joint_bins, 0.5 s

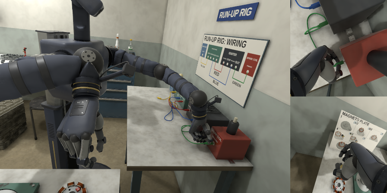R joints 94 87 -76 134 -117 113 -59, 400 -430 219, 25 5 -97, 18 -98 0, 11, tips 17 28 106, 17 66 107, 6 43 74, -10 40 66, -21 39 59. L joints 82 5 -90 56 -109 75 -1, 699 -9 44, 56 -48 -67, 28 -65 71, 0, tips 16 -36 106, 18 -56 109, 7 -45 63, -10 -43 56, -22 -42 51. Torso joints 672. Base. Camera 560 -678 494, -24 89 -38, 95 30 11

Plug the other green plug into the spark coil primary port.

128 127 128 127 127 128 128 30 128 128 128 128 128 128 128 128 128 128 128 128 128 128 128 128 122 129 110 131 125 116 0 128 128 128 128 128 128 128 128 128 128 128 128 128 128 128 128 128 128 128
